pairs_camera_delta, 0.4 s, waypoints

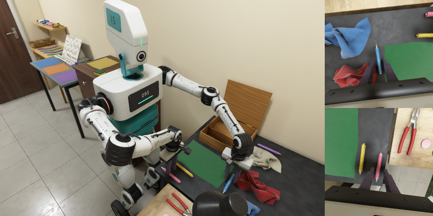R 46 325 972, -1 82 58, -69 41 -60, 36. L 345 354 929, 1 82 58, -78 -36 52, 34. Base. Camera 883, 0 -82 -58

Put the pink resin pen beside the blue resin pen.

R: position x=+0 y=+35 z=+25 | L: position x=+0 y=+29 z=+21 rotation rx=+0.0 ry=-0.1 rz=+0.0 | base forward=+0 left=+0 turn_left=+0.0
